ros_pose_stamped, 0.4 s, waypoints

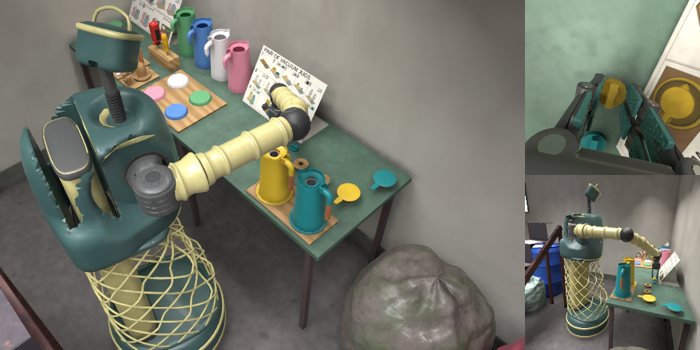R 753 240 39, 1 0 -100, 96 29 1, 32. Base. Camera -87 -1253 1665, 30 59 -75, 89 -46 -1
pose: {position: {x: 0.7534, y: 0.2396, z: 0.0388}, orientation: {x: 0.594, y: 0.804, z: 0.004, w: 0.001}}
gripper: {position: 0.0316}
base: {forward: 0.0000, left: 0.0000, turn_left: 0.000}

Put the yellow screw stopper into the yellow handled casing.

pose: {position: {x: 0.7531, y: 0.2385, z: 0.0277}, orientation: {x: 0.598, y: 0.802, z: 0.005, w: 0.001}}
